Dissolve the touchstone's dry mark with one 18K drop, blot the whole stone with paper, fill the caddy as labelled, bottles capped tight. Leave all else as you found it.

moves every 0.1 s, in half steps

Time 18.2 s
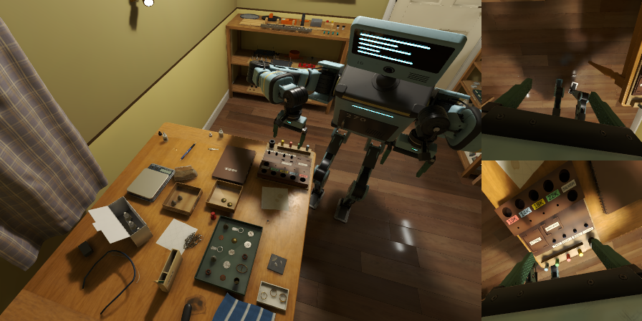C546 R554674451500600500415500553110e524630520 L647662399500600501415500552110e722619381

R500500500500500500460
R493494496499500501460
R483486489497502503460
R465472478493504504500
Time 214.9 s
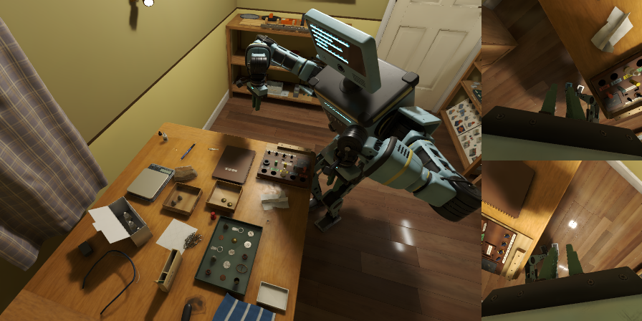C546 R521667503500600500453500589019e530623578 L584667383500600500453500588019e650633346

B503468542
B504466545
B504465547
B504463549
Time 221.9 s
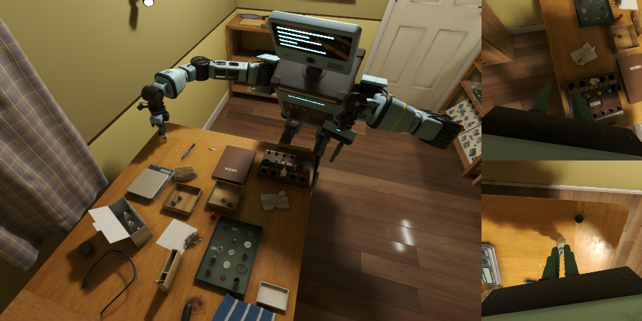C546 R407692487500600500502500600010e452638549 L578660411463585462428499569038e673629411

R517442494500486500500 L366490525459528541500
R528430488500480500500 L369490530462528543500e432520479
R548432479500472500500e500486500 L371490537463530548500e432532482
R564442470501464499500e504476498 L378488547466530550500e432548485
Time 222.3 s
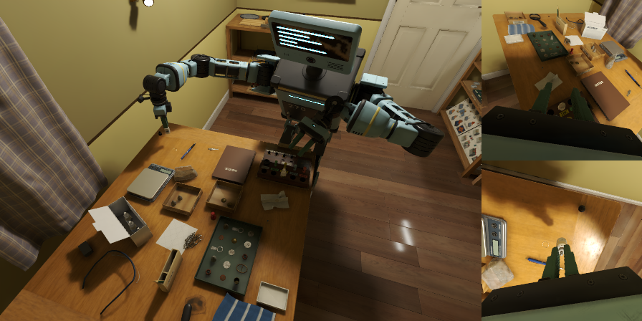C546 R415678483500600499484501599010e452635549 L550658418430555454444499583038e658633406

R580458462501458499500e504474496 L391488560467530552500e436566486
R594468456500456500500e503480491 L406488568470530555500e440578493
R602478453501454499500e502488486 L424494566476528552500e450588500
R609474449501450499500e502484474 L441502560479526546500e462594505
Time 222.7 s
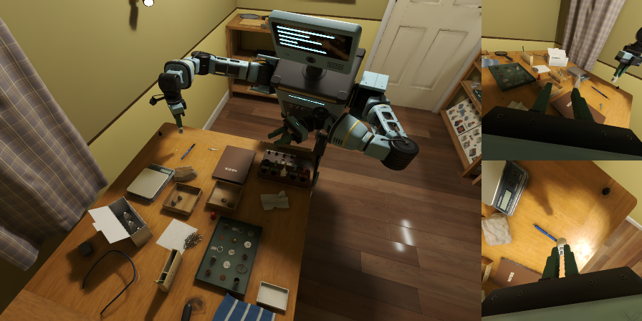C546 R435671474500600500452500588010e453630547 L531655433408515464464499593038e644648405

R613474447500448500500e505482466 L460510542484518534500e476578508
R613474447499448499500e506480459 L482512522491510521500
R613474447500446497500e510474449 L495510509496506510500
R613474447501446499500
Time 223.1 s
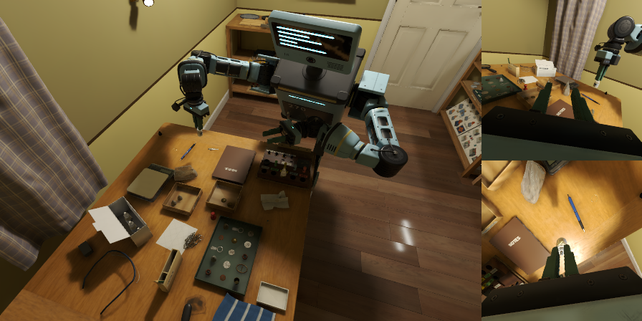C546 R460665462500600500422500562010e455626539 L527657437404500471471500596038e641660406

R613474447501448499500
R613474447500448497500
R612476449499448499500e526472431
R612476449500448500500e533470427
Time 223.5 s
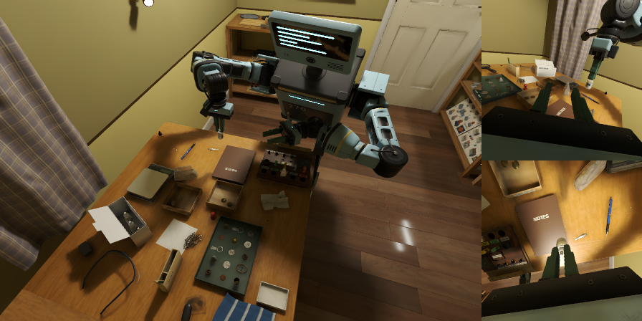C546 R484659451500600500404500527010e459620524 L527657437404500471471500596038e642661406

R616474447500446500500e540474420 L500500500
R615474446500446497500e547476418
R609474449500450497500e552476422
R605476453500452500500e557478425
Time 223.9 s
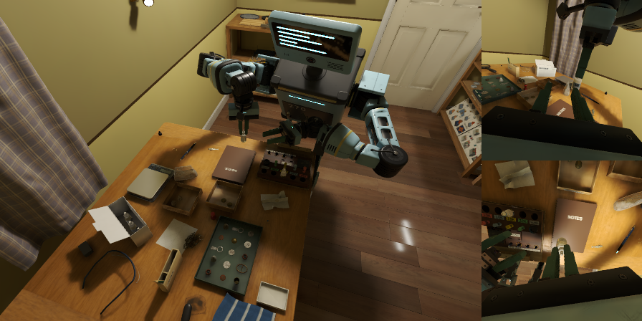C546 R508654440501600501401501488010e469615506 L527657437404500471471500596038e641660406

R585482462500460500500
R559488473499472499500
R528492485499486499500
R510498495
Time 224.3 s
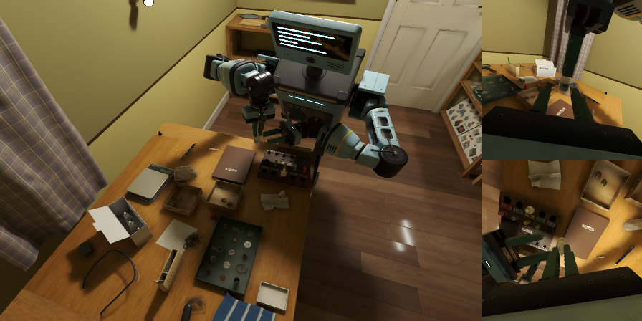C546 R519651435500600501405501470010e477613497 L527657437404500471471500596038e641661406

hold
hold
L493500499500500500495
L484500499
L473500499
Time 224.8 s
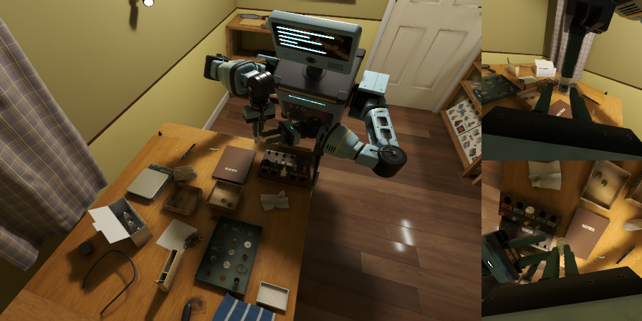C546 R519651435501600500404501471010e478613497 L525657437404500471471500596033e640661406

L467502497
L467502494
L470500491
L470500491
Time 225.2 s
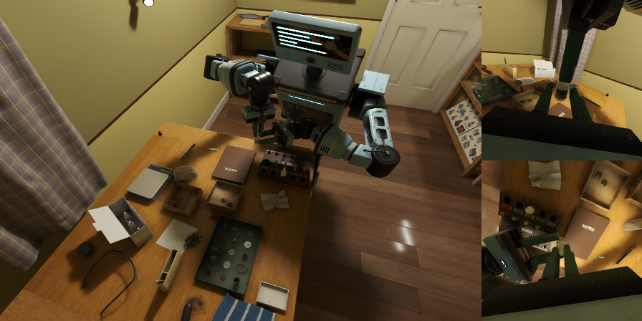C546 R519651435501600500404501471010e477613497 L519657436404500471471500596033e634661407

L471500492
L477500495e484496502
L486500495e492494500
L493500496e494496500
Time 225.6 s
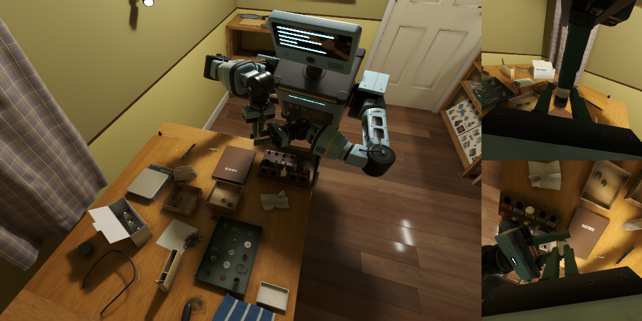C546 R519651435501600500404501471010e477613497 L513657434404500471471500596033e631661407

Le497500500
hold
hold
L500500500500500500497
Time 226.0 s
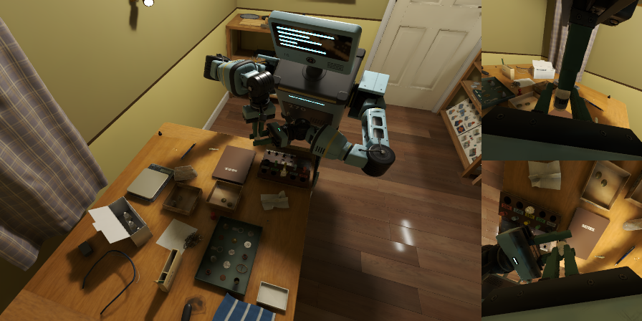C546 R519651435501600500404501471010e477613497 L513657434404500471471500596033e631661407

L500500500500500500496
hold
L500500500500500500497
hold
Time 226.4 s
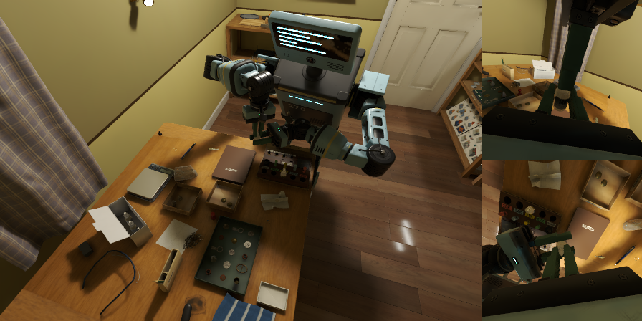C546 R519651435501600500404501471010e477613497 L513657434404500471471500596026e631661407

L500500500500500500497
hold
L500500500500500500497
hold
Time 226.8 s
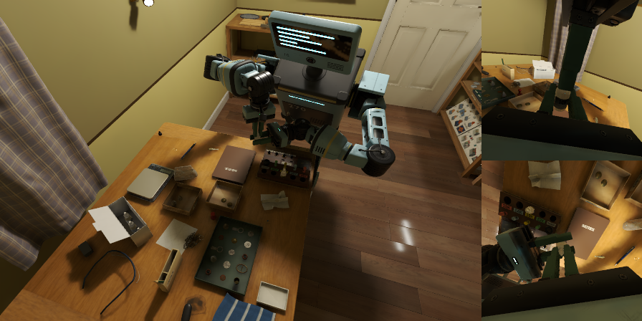C546 R519651435501600500404501471010e477613497 L513657434404500471471500596023e631661407

hold
L500500500500500500496
L500500500500500500509
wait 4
R500500500500500500520
hold
hold
hold
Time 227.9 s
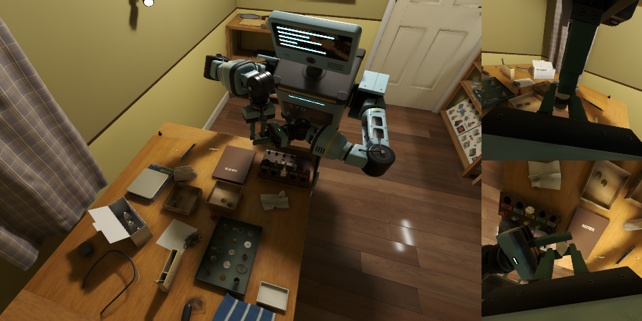C546 R519651435501600500404501471030e477613497 L513657434404500471471500596023e631661407

hold
hold
R500496500
R500490500
R500478500
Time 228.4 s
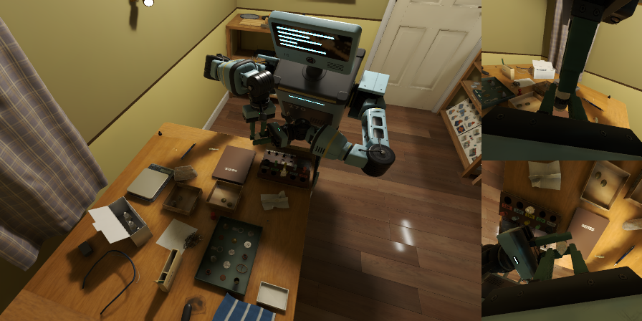C546 R519650435501600500404501471030e478612497 L513657434404500471471500596023e631661407

R499466501
R486460506500502500500
R465466517500504500500 L503496500
R441482530500508500500e470492543 L513490493500498500500
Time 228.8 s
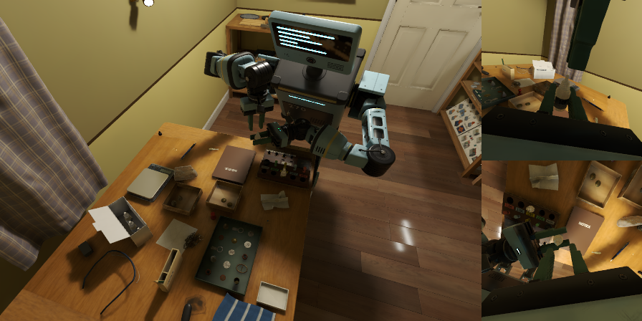C546 R516643436501600500404501472030e477610499 L513657434404500471471500596023e631661407

R418500543500514500500 L529482481500496500500
R405516548500522500500 L553482465500494500500e556484490
R401530549500528500500 L575488450500492500500e587484489
R400538551501532501500 L592494438500492500500e607488497
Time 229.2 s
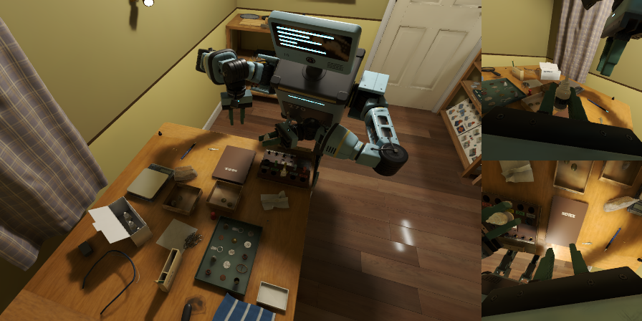C546 R496646446501600500401501487030e466613513 L524654427406500467467500594023e643658405

R400540554501534501500 L600498435500492500500e622492505
R397542554500536500500 L603500432500492500500e628492516
R398542552500536500500 L601500434500492500500e627490526
R400542554501534501500 L600500435500492500500e623488536
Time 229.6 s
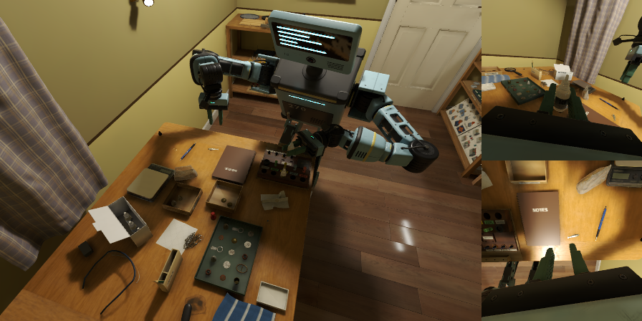C546 R474655458501600500401501513030e458621530 L546653412408500461461500592023e670655409

R398542552501534501500 L601502434500490500500e617486545
R398542552500536500500 L589504441499492501500
R398542552500536500500 L571512454500494500500
R398542552501534501500 L547516468
